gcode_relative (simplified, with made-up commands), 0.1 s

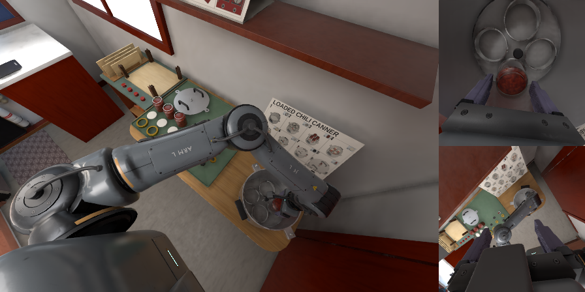R 450 -13 746, 16 11 -98, -31 -94 -16, 94. L 447 -95 94, 0 0 -100, 92 39 0, 78. Base. Head 47 63. Camera 203 46 790, 31 33 -89, 73 -68 0

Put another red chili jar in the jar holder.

T2 G91 G1 X-0.1 Y2.9 Z9.0
